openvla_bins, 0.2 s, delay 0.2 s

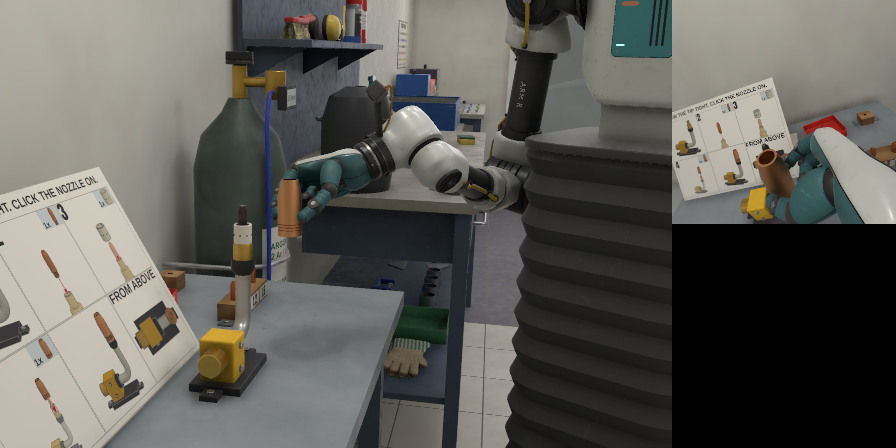R -62 -15 1047, -41 71 -58, -87 -11 49, 16, tips 16 25 124, 15 68 125, 7 45 63, -10 43 56, -22 41 51. Base. Camera 1256, 2 -97 -23

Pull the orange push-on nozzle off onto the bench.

135 164 140 128 126 128 2 128 128 128 128 129 129 128 128 128 128 128 128 128 128 128 128 128 128
